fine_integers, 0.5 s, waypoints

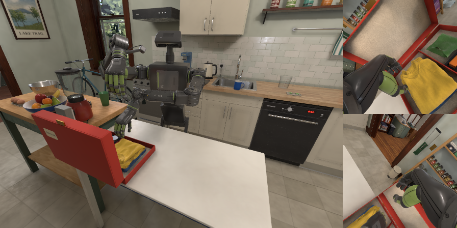R 608 -66 1258, 9 4 -100, 96 27 10, 21, tips 15 29 124, 21 65 125, 4 65 125, -12 66 121, -28 68 109. L 538 -137 992, 3 0 -100, -89 46 -3, 46, tips 15 -16 125, 21 -77 125, 4 -78 125, -12 -78 122, -27 -79 110. Base. Camera 1175 277 1469, -87 -20 -45, -23 97 1
60842,-6638,125756,18688,24632,1350,2134,1521,2880,12398,2076,6506,12539,404,6522,12509,-1241,6601,12144,-2793,6815,10916,53844,-13656,99168,-16203,26637,-264,4604,1467,-1631,12453,2067,-7712,12533,387,-7758,12539,-1239,-7800,12177,-2719,-7921,10953,0,0,0

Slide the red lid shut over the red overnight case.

60856,-6719,125783,18696,24627,1422,2163,1534,2855,12402,2077,6511,12474,402,6607,12499,-1246,6699,12150,-2782,6863,10915,53830,-13699,99174,-16195,26623,-239,4650,1474,-1641,12454,2064,-7718,12530,390,-7818,12526,-1237,-7819,12180,-2714,-7940,10951,-1,8,703
